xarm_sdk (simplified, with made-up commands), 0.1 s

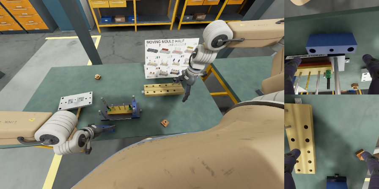R 298 -380 168, 2 6 -100, -94 34 0, 123, tips 0 -70 146, 0 69 147. L 312 115 77, 41 -18 -89, 41 91 0, 123, tips 0 70 146, 0 -70 147. Base. Head -24 56. Camera 81 -31 630, 51 -23 -83, -41 -91 0
right.set_servo_cartesian([297.8, -380.1, 168.1, 179.9, 3.6, -110.1])
right.set_gripper_position(827)
right.move_thumb(0.0, -70.4, 146.1)
right.move_index(0.0, 68.9, 147.1)
left.set_servo_cartesian([312.2, 114.9, 76.8, 179.9, 26.9, 156.0])
left.set_gripper_position(830)
left.move_thumb(0.0, 70.1, 146.3)
left.move_index(0.0, -69.7, 146.8)
base.move(0.0, 0.0, 0.0)
head.move(-24.4, 55.9)

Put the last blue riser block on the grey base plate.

right.set_servo_cartesian([296.1, -387.0, 169.2, 179.8, 2.9, -110.1])
right.move_thumb(0.0, -70.3, 146.2)
right.move_index(0.0, 69.7, 147.3)
left.set_servo_cartesian([312.4, 114.7, 73.1, 179.9, 26.9, 156.0])
left.set_gripper_position(828)
left.move_thumb(0.0, 70.2, 146.8)
